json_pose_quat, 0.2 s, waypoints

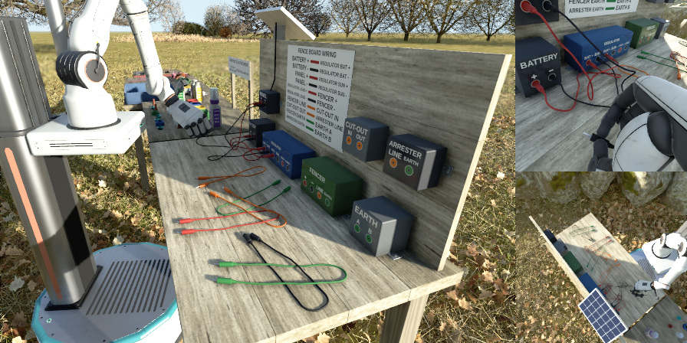R 410 268 59, 31 29 -91, 68 -73 0, 0, tips 24 53 155, 27 78 157, 9 64 88, -14 61 79, -31 60 72. Base. Camera 548 -1085 495, 7 91 -42, 100 -7 0
{"arm": {"position": [0.410, 0.268, 0.059], "rotation": [0.081, -0.909, -0.356, -0.202], "gripper": 0.000, "thumb": [0.024, 0.053, 0.155], "index": [0.027, 0.078, 0.157], "middle": [0.009, 0.064, 0.088], "ring": [-0.014, 0.061, 0.079], "little": [-0.031, 0.060, 0.072]}, "base": [0.000, 0.000, 0.000]}

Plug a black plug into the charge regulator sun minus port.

{"arm": {"position": [0.408, 0.240, 0.064], "rotation": [0.063, -0.935, -0.279, -0.208], "thumb": [0.028, 0.078, 0.141], "index": [0.031, 0.054, 0.141], "middle": [0.009, 0.063, 0.089], "ring": [-0.015, 0.062, 0.079], "little": [-0.030, 0.060, 0.072]}}
